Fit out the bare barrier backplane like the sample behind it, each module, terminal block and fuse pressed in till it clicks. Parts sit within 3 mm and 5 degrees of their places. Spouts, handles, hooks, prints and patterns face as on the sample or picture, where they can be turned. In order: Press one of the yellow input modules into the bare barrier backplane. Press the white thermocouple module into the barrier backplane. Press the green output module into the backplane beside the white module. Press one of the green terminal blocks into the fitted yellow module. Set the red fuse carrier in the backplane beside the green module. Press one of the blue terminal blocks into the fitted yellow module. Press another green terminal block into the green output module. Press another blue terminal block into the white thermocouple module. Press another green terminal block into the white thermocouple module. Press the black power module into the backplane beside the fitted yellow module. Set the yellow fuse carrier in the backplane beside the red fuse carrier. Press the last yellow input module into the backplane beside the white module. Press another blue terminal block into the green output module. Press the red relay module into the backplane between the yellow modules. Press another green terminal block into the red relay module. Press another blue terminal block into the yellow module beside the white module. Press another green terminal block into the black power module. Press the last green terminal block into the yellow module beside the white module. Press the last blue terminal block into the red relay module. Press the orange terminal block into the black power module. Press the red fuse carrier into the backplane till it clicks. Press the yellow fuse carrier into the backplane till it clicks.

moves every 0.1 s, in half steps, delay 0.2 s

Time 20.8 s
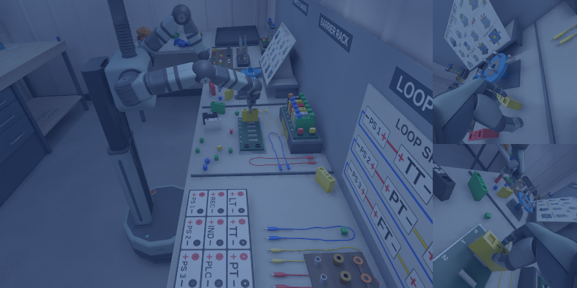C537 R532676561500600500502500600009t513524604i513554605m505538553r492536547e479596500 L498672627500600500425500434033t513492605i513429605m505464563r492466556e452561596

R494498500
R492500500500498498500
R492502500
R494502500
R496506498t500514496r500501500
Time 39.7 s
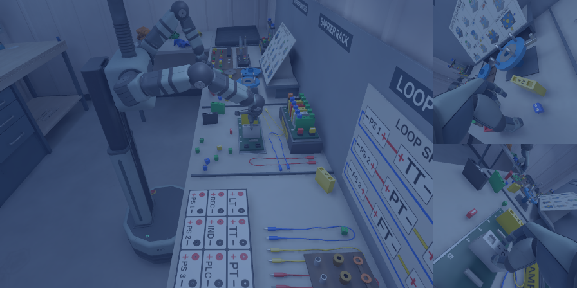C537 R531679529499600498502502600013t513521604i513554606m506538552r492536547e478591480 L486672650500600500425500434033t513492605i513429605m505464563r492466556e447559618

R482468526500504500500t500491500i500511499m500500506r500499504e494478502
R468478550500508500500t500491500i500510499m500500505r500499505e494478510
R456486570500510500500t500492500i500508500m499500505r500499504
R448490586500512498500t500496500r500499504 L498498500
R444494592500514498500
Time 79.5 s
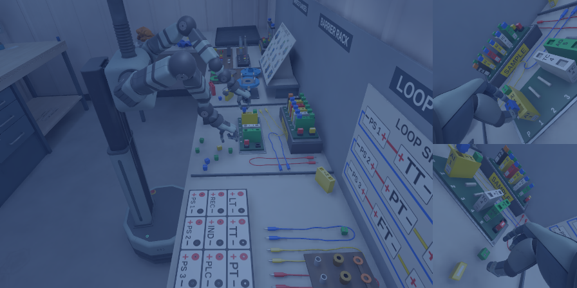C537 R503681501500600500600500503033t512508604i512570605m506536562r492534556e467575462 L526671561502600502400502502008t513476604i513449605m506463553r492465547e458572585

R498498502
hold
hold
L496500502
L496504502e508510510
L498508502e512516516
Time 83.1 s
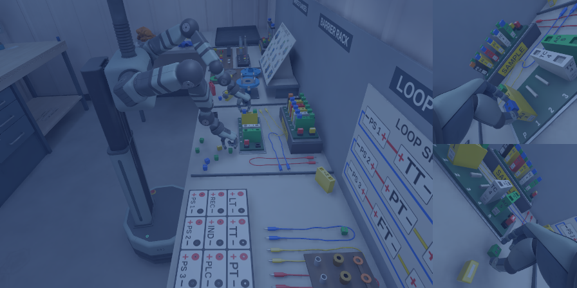C537 R503693502500600500600500502018t513518604i512560605m506536562r492534556e472584465 L526673561502600500400502502012t513479604i513446605m506462553r492464547e461575589

Rt500504500i500495500 L484468546500496500500t500510500i499488500m500502506r500502506
Rt500504500i500495500 L480474572500494500500t500509501i500490500m499501506r500501505
Rt500504500i501495500 L476482590500494500500
Rt500504500i501495500 L472488596500492500500i500497500r500500502
Rt500501499i500498499 L472490598500492502500m500500501
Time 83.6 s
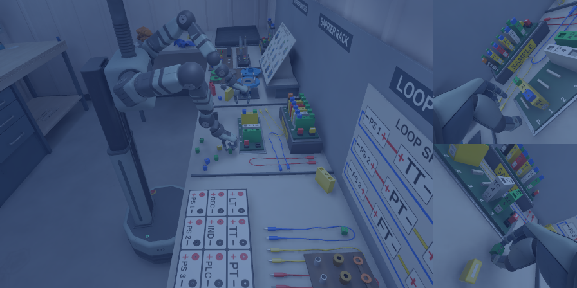C537 R503694502500600500600500502009t513523605i513554605m506536562r492534556e472585465 L522666575502600500400502498032t512492605i513431605m505463561r492466554e456566599

Rt501507498i501493498m500500499r500500499 L472494600500492502500r500500501
Rt501512497i502488496m500500497r500500497 L472494598500492500500t500499500
Rt501514496i502487495 L472496598500492500500
R498496500t501514496i502487495m500500497 L472496600500492500500e470498570
R498480500t501514496m500500497r500500498 L472496600500492500500e468500570
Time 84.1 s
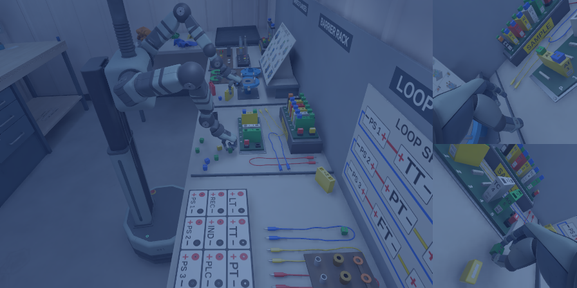C537 R504694502500600500600500502007t513524604i513552605m506536560r492534554e472585465 L516665598502600500400502491033t512492605i513430605m505463562r492466555e451562613

R498458502i502487496r500500498 L472496600500492502500e466502564
R502434504m500500497r500500498 L472494598500492502500
R510420506 L472496596500492500500
R524414512500502500500m500500497r500500498 L474494590500492500500
R540418520 L476496580500494500500
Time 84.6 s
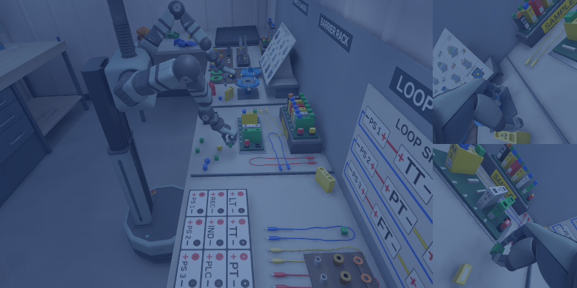C537 R505681502500600500600500502007t513524604i513551605m506537556r492534551e467575464 L508664628501600500401501483033t512492605i513430605m505463562r492466556e439561634

R560434530500502500500e492472524 L482496564502496500500
R576456536500504500500m500501499r500501498 L488498544502496500500
R584480538 L494498522
R586494540500502500500
R578504536500502500500
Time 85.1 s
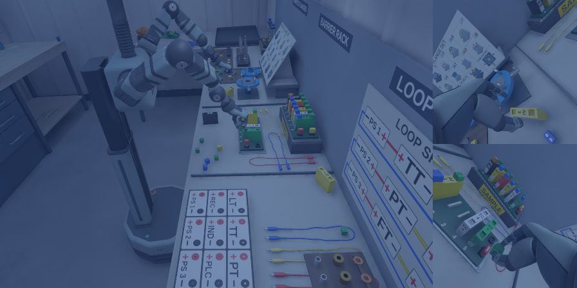C537 R522667511500600500600500500008t513524604i513551605m506537553r492535548e467569472 L504664642500600500402500479033t512492605i513430605m505463562r492466556e433562641

R564510530500504498500m500500499r500501499
R542516520
R520520510
R506514502
hold
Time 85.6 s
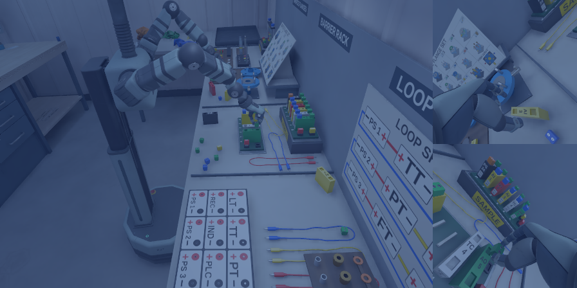C537 R537670518500600500600500497008t513524604i513551605m506537553r492536547e473576482 L504664643500600500402500479033t512492605i513430605m505463562r492466556e433562641

hold
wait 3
R498498496 L498498496
R498498494
L498498496
hold
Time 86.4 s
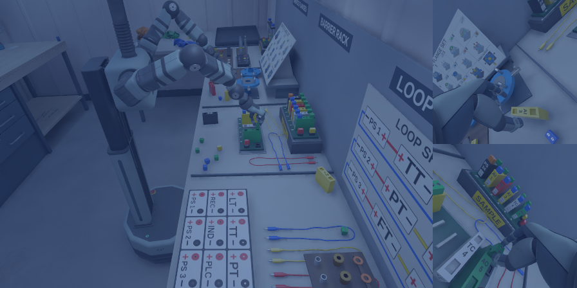C537 R537671518500600500600500498008t513524604i513551605m506537552r492536547e473576482 L504664642500600500402500479033t512492605i513430605m505463562r492466556e433562641

hold
hold
R500504500498498500500
R500508502496496500500
hold
R500504498
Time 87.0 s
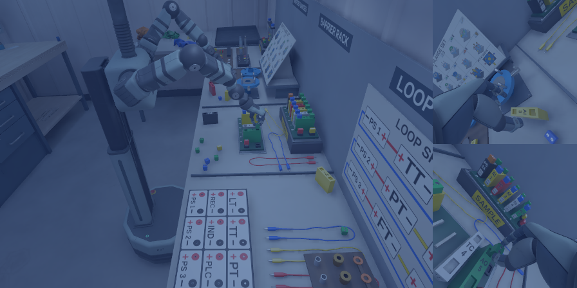C537 R537671518500600499600500498008t513524604i513551605m506537552r492536547e473576483 L504664642500600500402500479033t512492605i513430605m505463562r492466556e433562641

R498508498 L496498498
R498512498
hold
R498502498
hold
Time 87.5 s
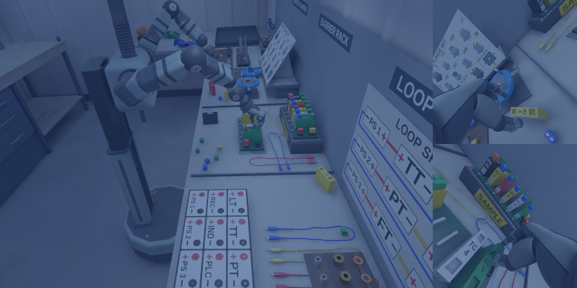C537 R538674518500600498600500499008t513524604i513551605m506537552r492536547e474578484 L504664642500600500402500479033t512492605i513430605m505463562r492466556e433562641

hold
R496508498502500498500t503523491i504478490m500500501r500500501
R494516496504502498500t505534483i507468482
R494520496506502500500t505536482i507467480
R492524494i507466479
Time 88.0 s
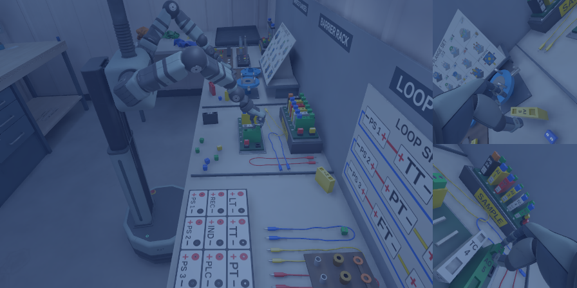C537 R538675518501600499600499499007t513525604i514551605m506537553r492536547e474579483 L504664642500600500402500479033t512492605i513430605m505463562r492466556e433562641

R492532492504500504500r500500499
R490538492t505535482m500500499
hold
hold
R494524496
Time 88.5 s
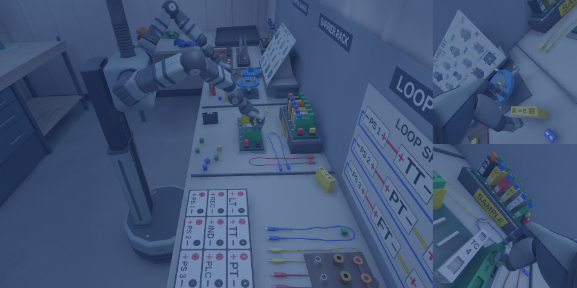C537 R537676517503600503600497498006t512526604i513552605m506537553r492536547e475580481 L503664642501600500402501479033t512492605i513430605m505463562r492466556e433562641

R496512496500500504500
R498506498500500502500
R500500498500500500500
R498498498
L498498498
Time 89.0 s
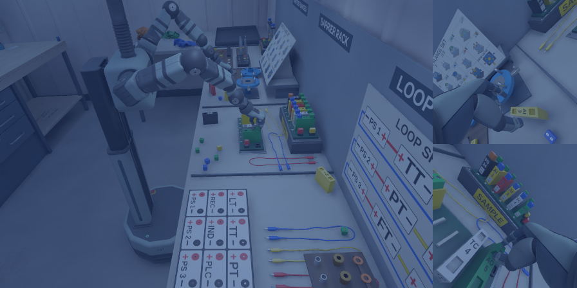C537 R537675517502600503600498498006t512526604i513551605m506537552r492536547e474579481 L504664642500600500402500479033t512492605i513430605m505463562r492466556e433562641

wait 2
Rt502519493i503481492
R500502500t500499500i500499500
Ri500501500
R498502498
Rt500501500i500501500
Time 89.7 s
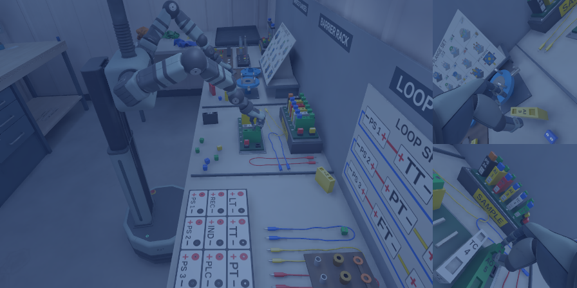C537 R538675517502600503600498498009t512523604i513552605m506537552r492536547e474579481 L504664642500600500402500479033t512492605i513430605m505463562r492466556e433562641

R498498498t501500500i500501500
R498482498t500496500i500505500
R494466496t501492500i500509500m500499505r500499504
R480460488500502500500t500489500i500511500m499500506r500499505e486476484
R466462480498506500500t500490500i500511500m499500506r500500505e482474476
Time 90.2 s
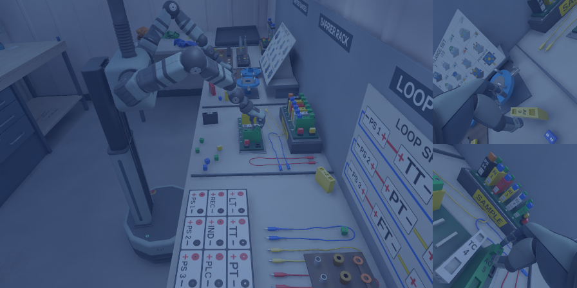C537 R537672517502600503600499498015t512519604i513558605m506537553r492536547e473577480 L504664642500600500402500479033t512492605i513430605m505463562r492466556e433562641

R448470468498510500500t500492500i500509500m500500505r500499505e478470472
R432478458498512502500m500500504
R424484452498514502500r500499503
R422490452498516502500
R430494456498514502500m500500501
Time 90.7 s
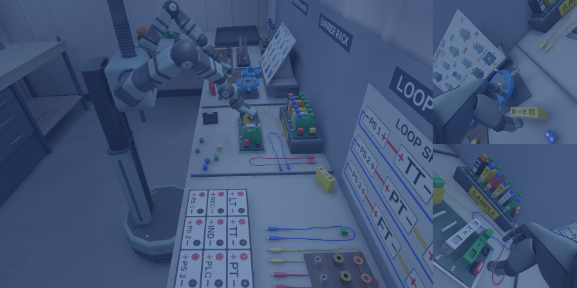C537 R523665508501600501599499489032t513508604i513570605m505537561r492534555e466568472 L504664642500600500402500479033t512492605i513430605m505463562r492466556e433562641

R440494462498512502500
R454494472500508502500
R466496480500506502500
R480500488
hold
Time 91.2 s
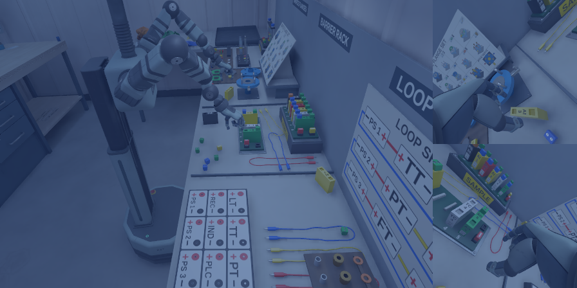C537 R509664500500600501598500480033t513508604i513570605m505537562r492534555e461564467 L504664642500600500402500479033t512492605i513430605m505463562r492466556e433562641

hold
hold
hold
B499500500
B491498500
B476495500
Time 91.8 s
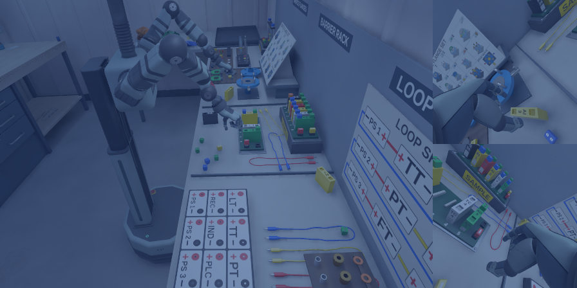C537 R508664499499600500598501479033t513508604i513570605m505537562r492534555e460563467 L504664642500600500402500479033t512492605i513430605m505463562r492466556e433562641

B461492501
B452491501
B452490500
B460492499
B474494500
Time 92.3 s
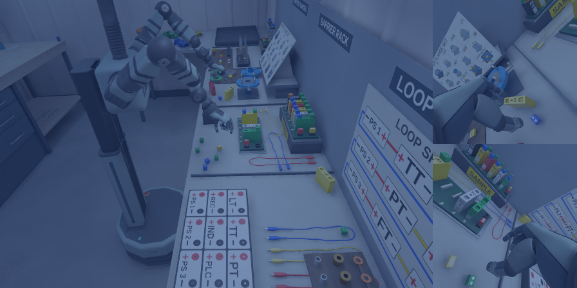C537 R490663494500600500598500479033t513508604i513570605m505537562r492534555e441563461 L486663637501600500402501479033t512492605i513430605m505463562r492466556e413561635

hold
hold
hold
hold
hold
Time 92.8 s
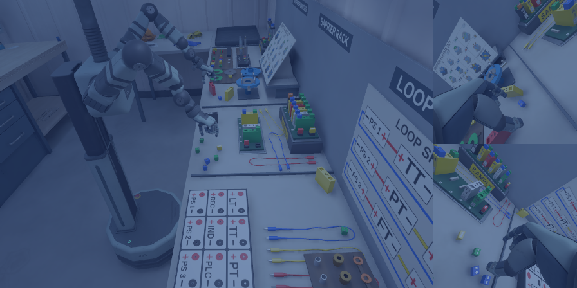C537 R483664491499600500598501479033t513508604i513570605m505537562r492534555e436564459 L479664634500600500402500479033t512492605i513430605m505463562r492466556e408562632

hold
hold
hold
hold
hold
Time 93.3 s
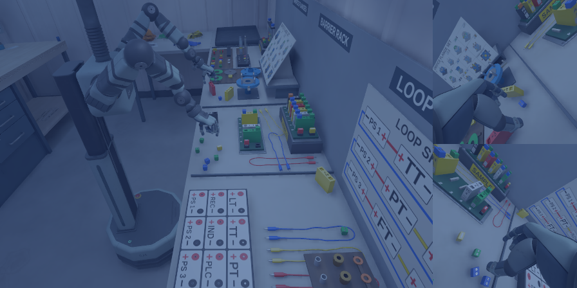C537 R482663491500600500598500479033t513508604i513570605m505537562r492534555e435563459 L478663634501600500402501479033t512492605i513430605m505463562r492466556e407562633

R486502520 L506504506496496498500
R474506542 L516508514494492498500
R468512568 L532518524490488498500
R464518588500502500500 L542526530486484496500
R458524598 L544534530486484496500
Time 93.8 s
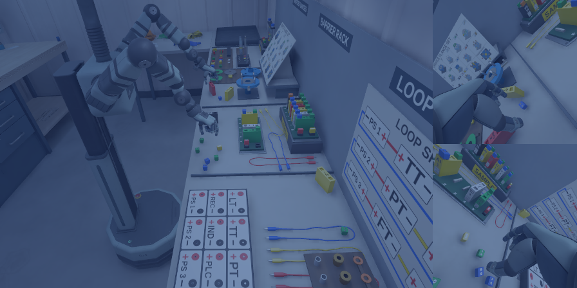C537 R480665497500600500598500479033t513508604i513570605m505537562r492534555e438563468 L481665636501600497403500475033t512492605i513430605m505463562r492466556e410566634

R456528596500502500500 L538536528488486496500
R458538584 L524534516492490496500
R464548568 L510530506
R476548542 L502518498
R490542518e516544534
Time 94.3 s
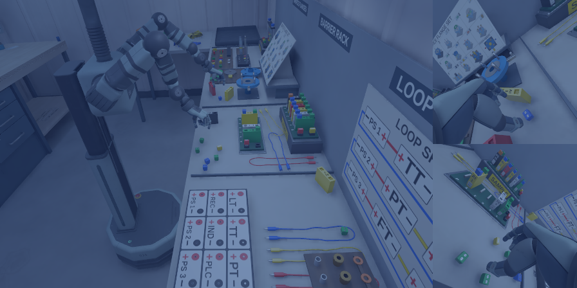C537 R470673521500600500597500478033t513508604i513570605m505537562r492534555e442569498 L491675643505599487407500463033t512492605i513430605m505463562r492466556e417576636

R496526502e512528512
Re504512504
hold
hold
hold
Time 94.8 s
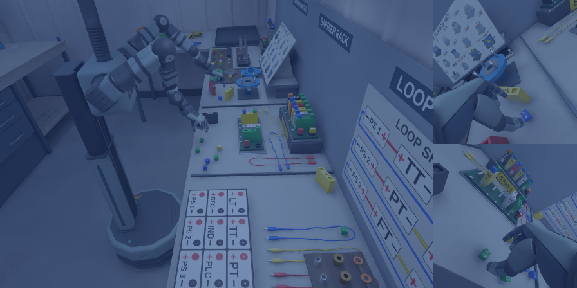C537 R467681525499600500597500477033t513508604i513570605m505537562r492534555e444574503 L491677642505599487407500464033t512492605i513430605m505463562r492466556e417577636

hold
R500498496
R500498494 L498496496
L498496496
hold
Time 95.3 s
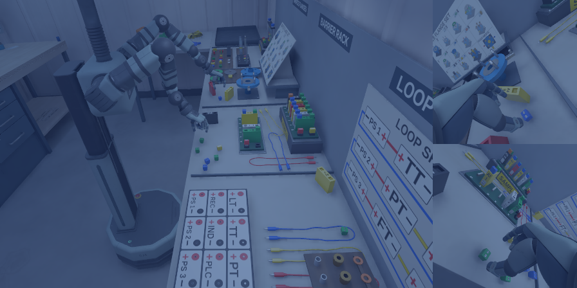C537 R468681525499600500597501477033t513508604i513570605m505537562r492534555e444574503 L491677642505599487407500463033t512492605i513430605m505463562r492466556e417577636

hold
L498506498502500500500t500498500i500503500
L496514496504500502500t500497500i500505500
L496520496506500502500t501479497i502522497m500500499r500500498
L494524496508500504500t500500499i500501500m500500501r500499500
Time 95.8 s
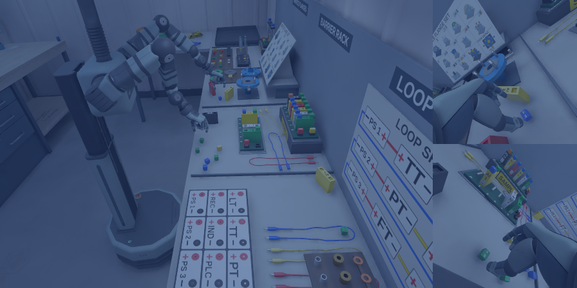C537 R468681525499600500597500477033t513508604i513570605m505537562r492534555e444574503 L491677642505599488407500463031t513491605i513431605m505463562r492466556e417577636

L494528496508500504500t500503500i500495500r500500501
L494528496508500502500m500500501r500500501
L494526496508500502500
L494524496508500504500
L496520496508500502500
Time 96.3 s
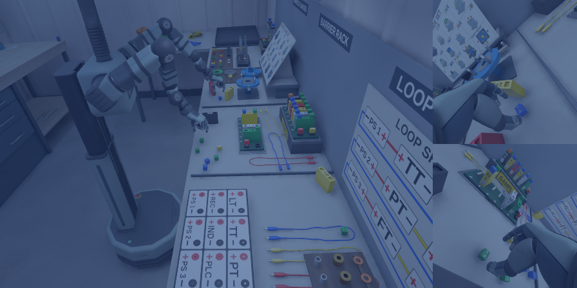C537 R468681525499600500597501477033t513508604i513570605m505537562r492534555e444574503 L490685642502600496407500463028t513489605i513433605m505463563r492466556e423581633

L496516496
L496514496502500500500
R498500498500502498500 L498516498
L498518498
R498498498500500500500 L498516498
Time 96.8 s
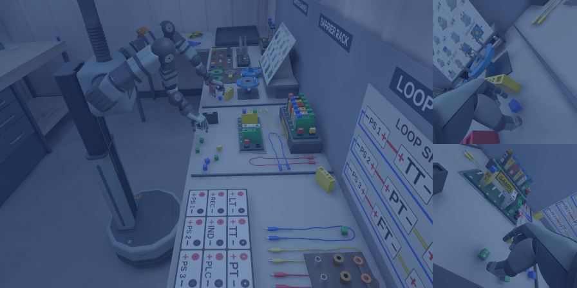C537 R468681525500600500597500477033t513508604i513570605m505537562r492534555e444574503 L490691642500600500407500464029t512489605i513433605m505463563r492466556e425585631

R498498498 L498508496
L498502496
hold
hold
R498514498t500502500i500498500 L504500500500502502500t500497500i500502500
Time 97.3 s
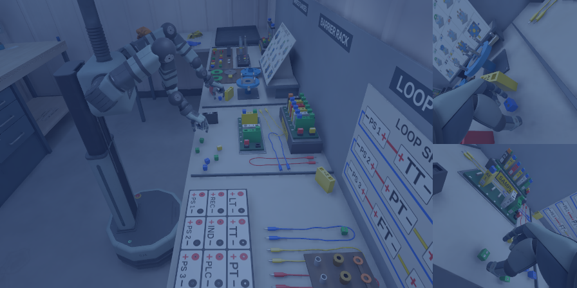C537 R468681525500600500597500477033t513508604i513570605m505537562r492534555e444574503 L490693642500600500407500464029t512489605i513433605m505463563r492466556e426587631

R498528498t500506500i500495500 L508500502t500494500i500505500
R498536498 L506500500t500494500
R500534498t500505500i500495500 Lt500495500i500505500
R498534498t500504500i500495500 Lt500495500i500505500
R498532498t500504500i500495500 Lt500495500
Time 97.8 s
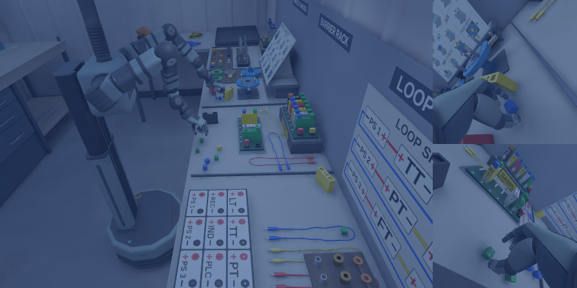C537 R468688525500600500597500477025t513513604i513565605m505537562r492534555e446580506 L491694642499600499407499464020t513483605i513437605m505464563r492466556e427588631

R498526498t500504500i500495500 Lt500495500i500504500
R498518498t500504500i500495500 L498498498502500500500t500495500i500504500
R498510498t500504500i500495500 Lt500495500i500504500
Rt500504500i500495500 L498498498t500495500i500504500
Rt500504500i500494500 Lt500495500i500504500
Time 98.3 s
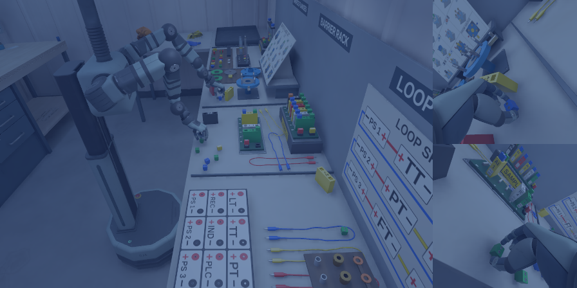C537 R468694525500600500597500477016t513519604i513558605m505537562r492534555e448586508 L491694642499600500407499464010t513476605i513444605m505464563r492466556e427588631

Rt500504500i500494500 Lt500498500i500501500
Rt499504500i500494500 Lt500494498i500506498m500500499r500500499
Rt499502500 Lt501488496i501511497m500500497r500500497
Rt500505499i501494498 Lt501485495i502514496
Rt501510497i502490496m500500497r500500498 L498494498t501486495m500500497
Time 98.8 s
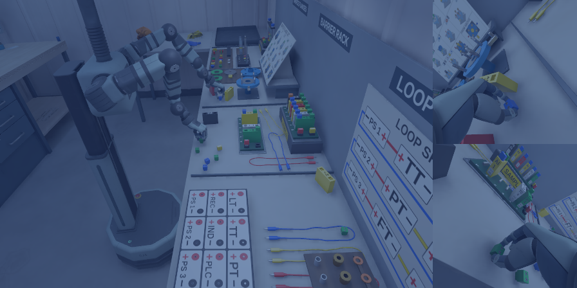C537 R468694525500600500597500477010t512522605i513552606m505537562r492534555e448586508 L491694642499600500407499464007t513474605i513445605m505463561r492466554e427588631

Rt502515495i503486494 L498474498t501486495i502515495m500500497r500500498
R496496496i502487495r500500497 L498452496r500500498
R496478496t502515496i502486495m500500497 L498428484500502500500m500500497r500500498
R500458496r500500498 L498412472500504500500
R504436492500498500500m500500497r500500498 L500410450500506500500m500500497r500500498
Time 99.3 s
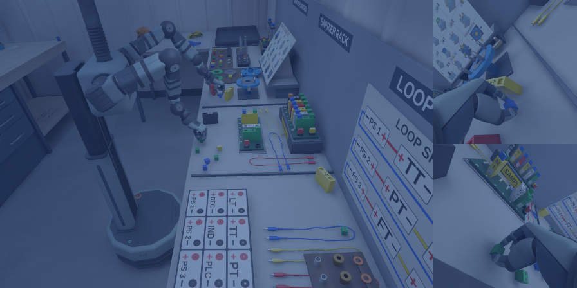C537 R468692525500600500597500477008t513523604i513551605m505537559r492534552e447584507 L491685641499600500406499465006t513473604i513446605m505463557r492466551e424581630

R510420488500496500500e486436450 L500420430500508500500
R526416476500494500500m500500497r500500498 L502436412502510500500
R540420464500490500500 L504452402500510500500m500499498r500499498e502466458
R554432454500486500500m500500498r500500498 L506468396500512502500e510478456
R562446448500484500500 L504476392500514502500
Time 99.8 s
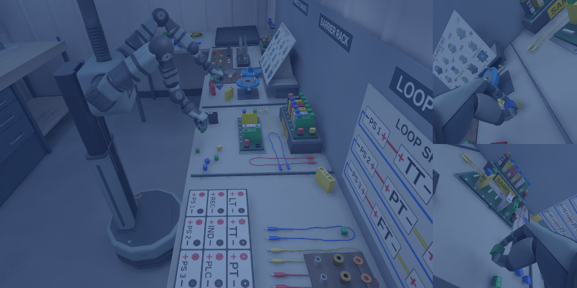C537 R473673520500600500598500482008t513524604i513551605m505537555r492534550e443568493 L492666622500600500404500472006t513473604i513446605m505463554r492466549e421566622

R568460442500482500500m500501498r500501498 L504484390500514500500
R572470438500480500500 L504486392500512500500r500499499
R574480436500480500500 L502488398500512500500
R574484438500482498500 L502488408500510500500
R566486444500482498500r500501499 L502490430498508500500
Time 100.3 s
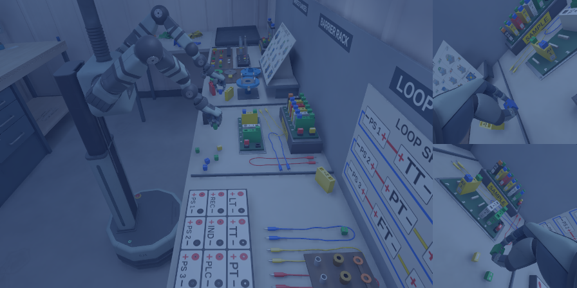C537 R492663505500600500600500498008t513524604i513551605m505538553r492535548e439564466 L494661594499600501401499484006t513473604i513446605m505462553r492464547e424562607

R556486454500484498500 L500492454498506500500
R540488468498488500500 L498496478
R526492480498492500500
R512496490
hold
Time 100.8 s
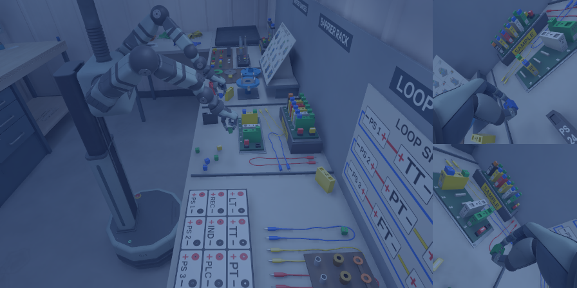C537 R506660494500600500599500511008t513524604i513551605m505538553r492536547e438568456 L494660582499600500401499488006t513473604i513446605m505462553r492464547e425561600

hold
L496498500
hold
R498498502
L498500502
L498500504
Rt503514496i502486495
hold
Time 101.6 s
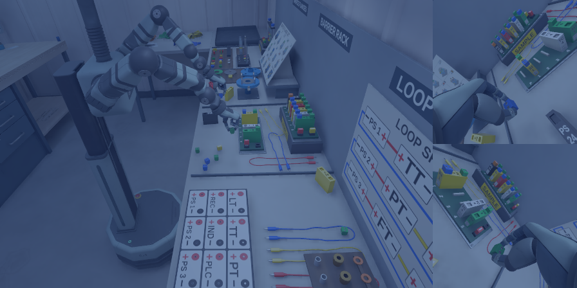C537 R507660493500600500599500511008t513524604i513551605m505538553r492536547e438568456 L494660583499600500401499488006t513473604i513446605m505462553r492464547e425561601

hold
B503498497
B512494490
B524488481
L506502496502500500500t500487496 B533482472
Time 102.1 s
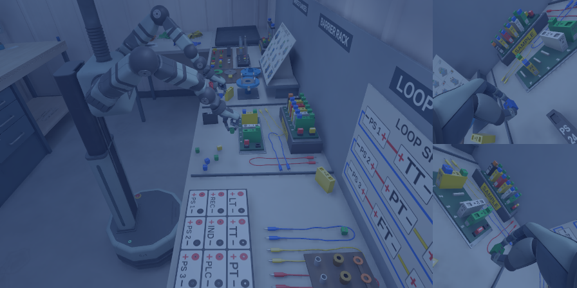C537 R507659492501600500599499510008t514523604i513551605m505538553r492536547e439568454 L495660582500600500401500489006t513473604i513446605m505462553r492464547e428561599

B539479467
B539479467
B534482472
B524487480
B512494489
